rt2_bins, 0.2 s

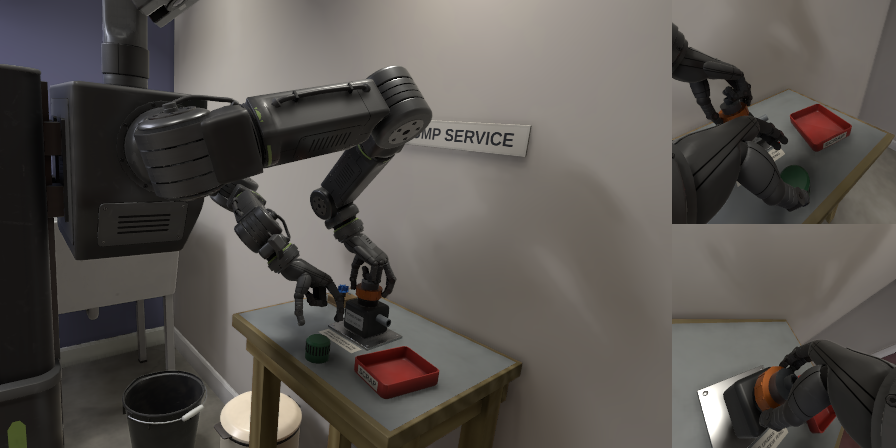R 497 -116 102, 0 0 -100, 52 -85 0, 56, tips 13 5 105, 20 75 106, 6 74 106, -8 34 56, -17 33 50. L 348 -149 79, -11 -49 -86, -98 21 0, 62, tips 13 -2 104, 20 -76 106, 5 -77 105, -8 -34 56, -18 -33 50. Camera -112 -748 421, 61 76 -21, 79 -61 9

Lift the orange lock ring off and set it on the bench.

0 127 128 127 128 128 135 94 128 128 128 128 127 128 128 126 128 128 128 128 128 128 128 128 128 128 128 128 128 59 128 128 128 128 128 128 128 128 128 128 128 128 128 128 128
